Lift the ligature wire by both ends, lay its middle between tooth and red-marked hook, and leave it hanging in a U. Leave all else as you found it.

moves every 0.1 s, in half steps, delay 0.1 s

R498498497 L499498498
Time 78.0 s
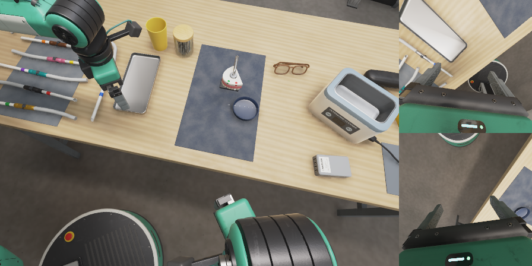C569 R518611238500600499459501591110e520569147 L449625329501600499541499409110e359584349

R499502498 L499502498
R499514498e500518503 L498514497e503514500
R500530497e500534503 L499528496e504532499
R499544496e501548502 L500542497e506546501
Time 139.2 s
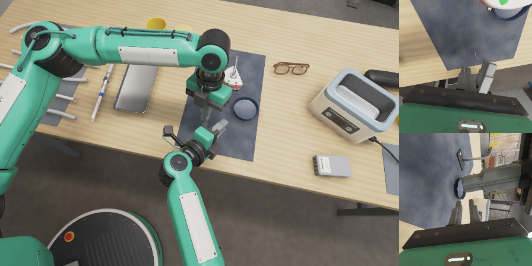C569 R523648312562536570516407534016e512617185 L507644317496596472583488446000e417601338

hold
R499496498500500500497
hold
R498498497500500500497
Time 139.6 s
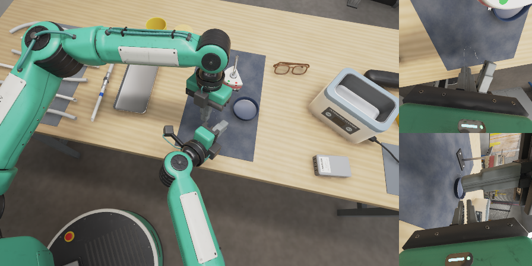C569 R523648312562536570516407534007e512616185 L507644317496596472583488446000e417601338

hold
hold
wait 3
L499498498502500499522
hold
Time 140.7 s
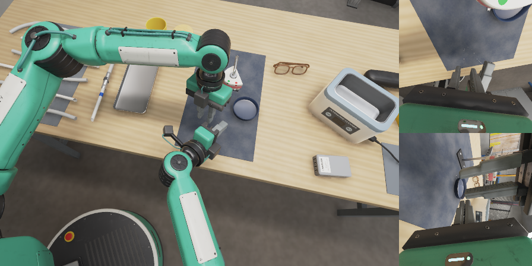C569 R523648312562536570516407534001e512616185 L507644317496596472583488446022e417601338

hold
hold
L499498498
L498502497500500500494
L496508491
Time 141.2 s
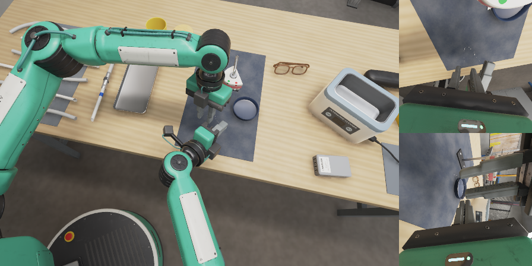C569 R523648312562536570516407534001e512616185 L507644317496596472583487446020e417601338

L495510486
L496510488
L497506492
hold
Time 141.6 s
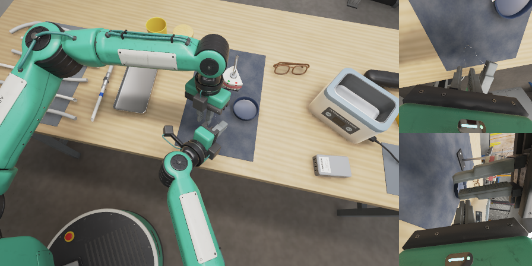C569 R523648312562536570516407534001e512616185 L506646315496596472583487446016e416602339

L499498496500500500497
hold
hold
L499498498502500499496
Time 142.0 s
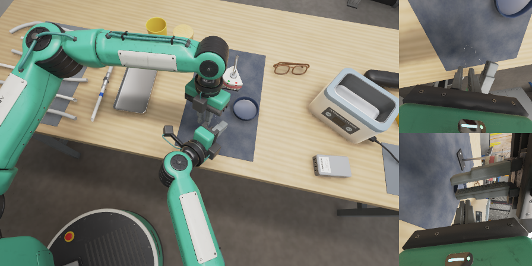C569 R523648312562536570516407534001e512616185 L506647315496596472583487446013e416603339

hold
L498496497500500500497
hold
L499498498500500500497
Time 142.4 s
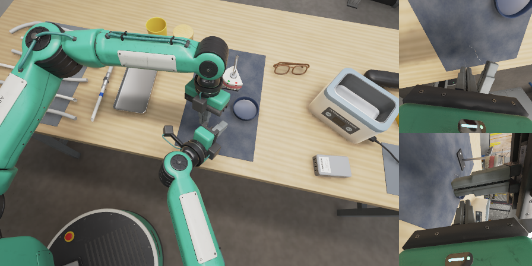C569 R523648312562536570516407534001e512616185 L506647315497596472583487446001e416603339

hold
hold
hold
R505496496502498499500e500496500 L500494500
R511494494 L501492504
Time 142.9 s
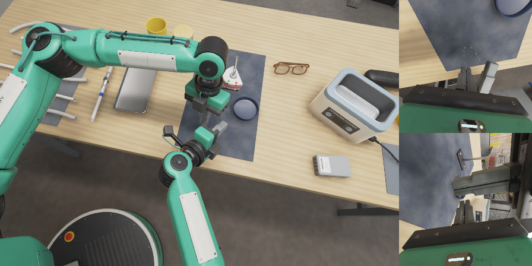C569 R523648312562536570516407534001e512616185 L506647315497596472583487446000e416603339

R518490494502496499500 L502490509500506497500
R520488497502496499500 L501490512502512493500
R522488499503496498500 L501490514503518490500
R520488500503494498500 L501490514504522489500
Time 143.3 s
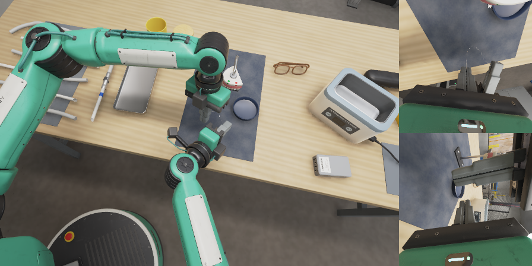C569 R527647312561535572514407533001e513615182 L507645317498596473579485441000e416603339

R521488501502494499500 L501490514506522488500
R522488503502496499500 L502490513505522486500
R520488507502496496500 L501490514503524488500
R522488509502494496500 L501490514503524488500e498498501
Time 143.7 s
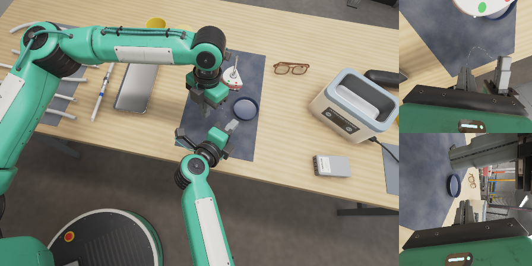C569 R532645313558533574511406533001e514615181 L507643321503597476567480428000e414603340

R522488509502494499500 L502490513505524486500
R520488510502496499500 L503490510505524486500
R520488513503496498500 L501490512504524489500
R519488516503494498500 L502490513504522489500
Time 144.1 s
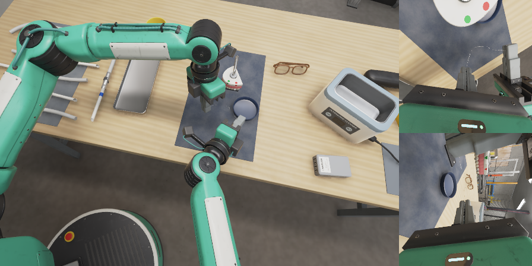C569 R537643315556531577508406532001e514615181 L508642324508597478550477417000e412603341

R519488516 L503490510503522488500
R519488516502496499500 L504490509505524486500
R519488518502494499500 L504490509505524486500
R519488518503494498500 L506490508504522489500
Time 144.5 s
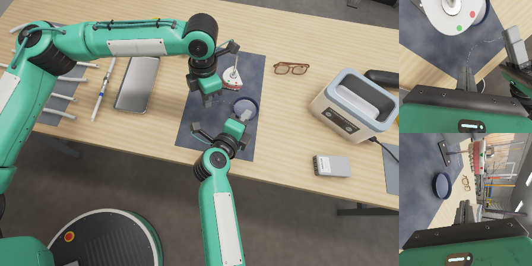C569 R541641320554530579506405531001e513615184 L509640327514597479533476409000e410604342

R517488520503496498500 L506490508504522489500
R516488521500496497500 L506490508505524486500e498500501
R515488524500496497500 L507492510505524486500
R515488524503496498500 L507490510503524488500
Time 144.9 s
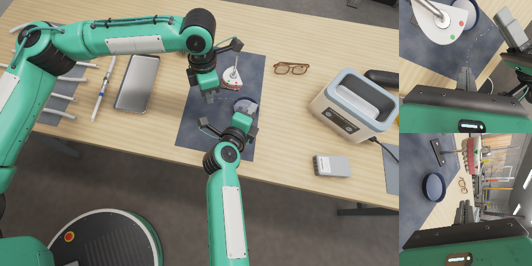C569 R546639324551528581504405531001e510615188 L511639330519596480515477404000e409604342

R513490523502494499500 L508490507504522489500
R513490520502496499500 L509492506504518489500
R508488517502496499500 L507492502503516490500
R506492511502498499500 L504494502502512493500
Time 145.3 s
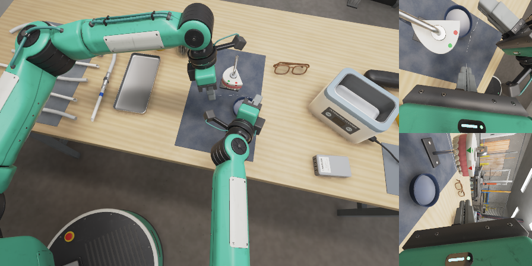C569 R549637330549526583502404529001e507614193 L513637332524595479498479402000e409605343

L503496500
hold
hold
hold
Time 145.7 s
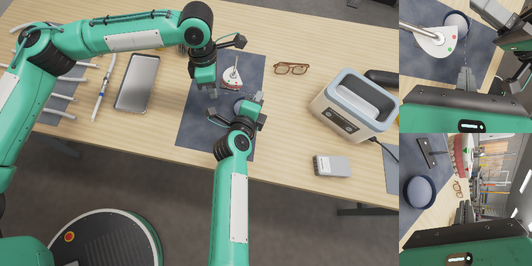C569 R549637331548526584501404529001e507614194 L513637332525594479494479402000e409606343

R500498500 L497496500
R500498503 L498496504
R499498508 L498496507
R499496508 L499498508
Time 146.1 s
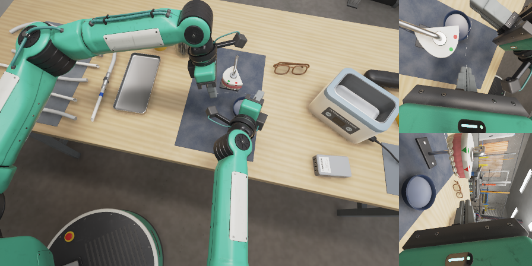C569 R550637332548526584501404529001e505615195 L513637333525594479494480402000e409606343

R499496506 L498498507
R500498503 L498496504
R500498500
hold
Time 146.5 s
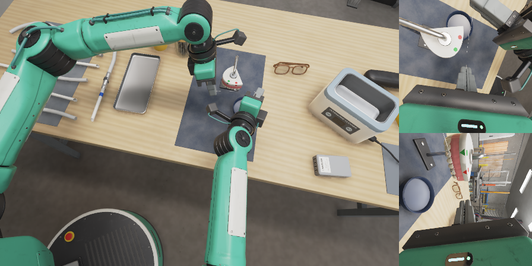C569 R550637334548526584501404529001e504615197 L513637335525594479494479402000e409606343

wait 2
R499498498 L497498500
R498498501 L497498502
L496498505
R498498501 L498498504
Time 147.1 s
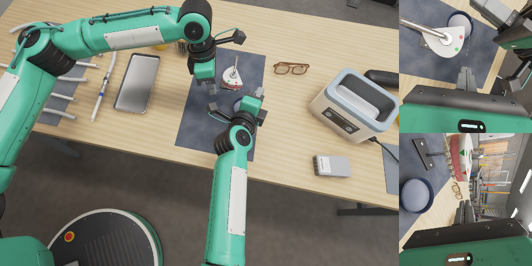C569 R550637335548526584501404529001e503615198 L513637336525594479494479402000e409606343

L498498501
hold
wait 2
R498498504 L499498506
R500500513500498500500 L500498513
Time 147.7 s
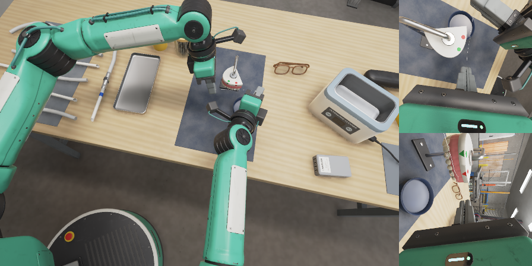C569 R550637335548526584501404529001e503615199 L513637336525594479494480402000e409606343

R497502520500492500500 L498500514500504500500
R494502522500484503500 L498500511499506498500
R496502515501484502500 L499504506499506496500
R496504505501492502500 L498508501501504494500
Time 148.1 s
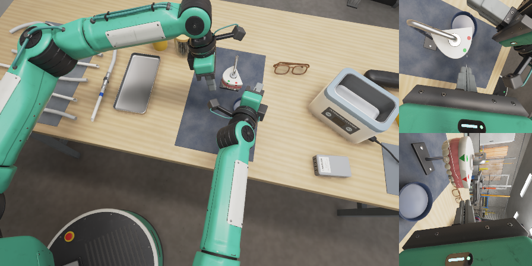C569 R550637341540527588499404529001e498614204 L513638340526594477490479403000e409607343

R498514497501498504500e496520508 L499514498501500492500
R495518494500500507500e501524504 L500518497500500490500
R495518494499500508500 L500518497499500488500
R495516494499500508500 L500514497499500488500
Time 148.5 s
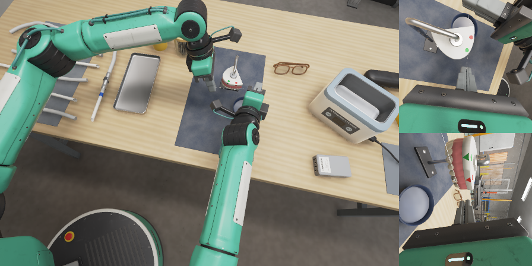C569 R550641341538528588503404529001e498617205 L513641340531592477488480403000e405610345

R494510495 L500508497500500493500e490504503
R495504494500502503500
L499498496
hold
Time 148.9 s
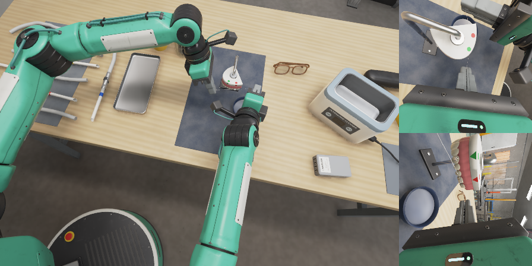C569 R550643341538530588507405530001e498618205 L513643340535591477488480403000e403610345

hold
hold
R495502494501500504500 L500502497500500493500
R492508493500500513500 L503508498499500488500
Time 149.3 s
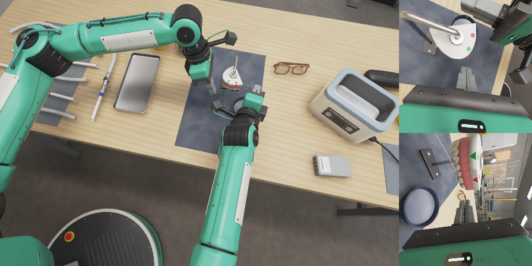C569 R550643341537530588508405530001e498618205 L514643340536590477487480403000e402611346

R491514494499502518500 L506514501500500483500
R488516494499502521500 L509514498499500478500
R485516494498502524500 L509516498497498477500
R485516494497504525500 L510514500497498477500
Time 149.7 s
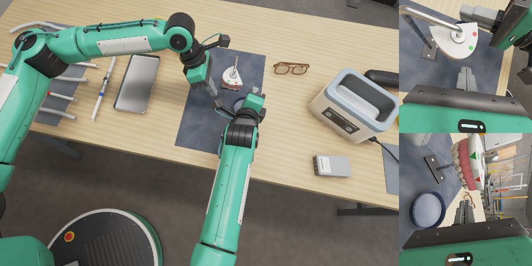C569 R548647341533537587523408530001e497621205 L515647340549584476485481403000e397616348

R485516494497504525500 L512514499499500478500
R485514494498502524500 L513514498499500478500
R485512494500502523500 L513512498499500478500
R485510496499502521500 L513510500497500480500
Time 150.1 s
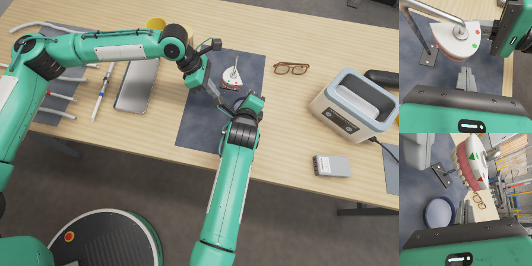C569 R545651341528544586540414531001e497623206 L518651341562575475483482403000e392621349

R486508495498502517500 L512506499498500484500
R489506496498502511500 L507504500499498488500
L503500498
hold
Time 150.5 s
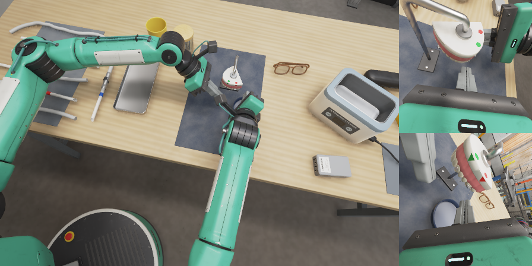C569 R544653341525547585548418532001e496624207 L520652341568569475482483403000e390623350

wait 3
R495496494
R494496492501500502500
hold
hold
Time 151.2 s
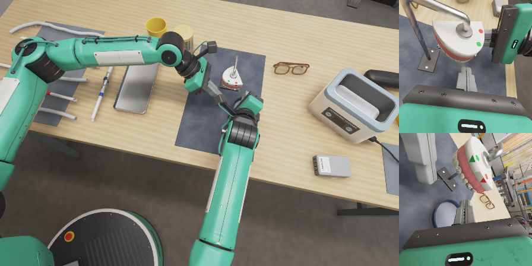C569 R543652341525547585548418531001e497624206 L520652341568569475482483403000e391623350

hold
R494500495500500503500 L503500498500500497500
R491502494499502508500 L508502497500500493500
R488504494500502513500 L510504497500500490500
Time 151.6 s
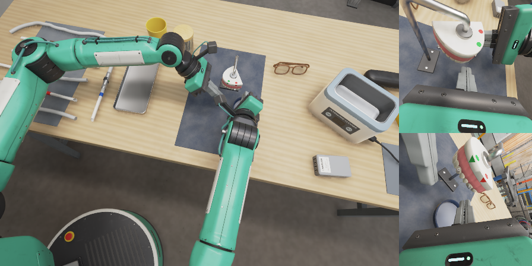C569 R543653341524548585551420531001e497624206 L521652341570567475481483403000e391624350

R484506495500502517500 L512504496499500488500
R481506494499502518500 L514506495500500487500
R481504494499502518500 L515504496500500487500
R480504493499502518500 L515504496498498487500
